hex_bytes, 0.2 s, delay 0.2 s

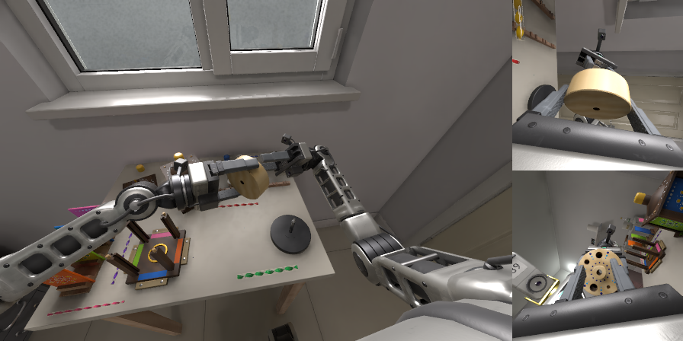R 11 276 323, -86 -26 -44, -42 85 32, 45. L -20 278 273, 91 14 40, 22 -96 -17, 98. Base. Camera 473, 0 68 73, 100 0 0

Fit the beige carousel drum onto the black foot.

7D07FC84D800800800969800800800800800800334800800800
